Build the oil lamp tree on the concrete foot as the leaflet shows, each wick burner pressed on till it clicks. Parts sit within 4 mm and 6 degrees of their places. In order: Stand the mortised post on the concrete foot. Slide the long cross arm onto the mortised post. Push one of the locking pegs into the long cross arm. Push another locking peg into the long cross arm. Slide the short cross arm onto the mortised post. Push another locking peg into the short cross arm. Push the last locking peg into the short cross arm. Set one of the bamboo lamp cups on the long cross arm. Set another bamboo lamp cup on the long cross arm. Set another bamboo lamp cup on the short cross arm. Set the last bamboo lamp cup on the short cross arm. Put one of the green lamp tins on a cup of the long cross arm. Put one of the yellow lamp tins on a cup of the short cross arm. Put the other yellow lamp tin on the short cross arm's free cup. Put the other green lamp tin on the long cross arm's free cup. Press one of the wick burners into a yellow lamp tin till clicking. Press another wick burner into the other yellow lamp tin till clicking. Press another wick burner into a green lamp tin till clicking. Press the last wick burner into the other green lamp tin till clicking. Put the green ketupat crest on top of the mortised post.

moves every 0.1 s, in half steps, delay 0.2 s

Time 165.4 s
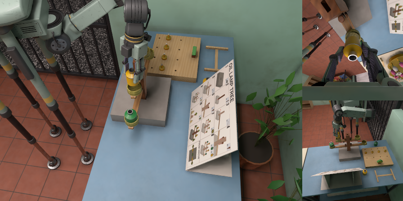C555 R481672402487598484578500438048e467644493

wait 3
R501514498
R501526498503500499500
R500530500
R498528499
R498530499
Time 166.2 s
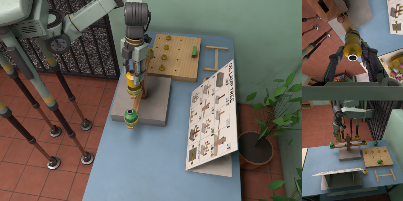C555 R481674402487598484578500437048e468645494

R500530500
R500526500
R500518500
R500510500
